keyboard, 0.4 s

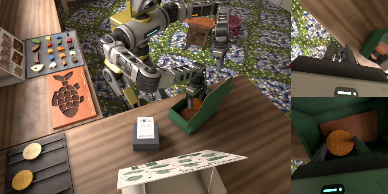R 272 819 649, 13 98 -16, -75 -1 -66, 78. L 415 715 824, 21 97 -15, -56 0 -83, 30. Base. Camera 867, 0 77 64, 100 0 0

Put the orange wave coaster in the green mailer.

R> d1 f15 x10
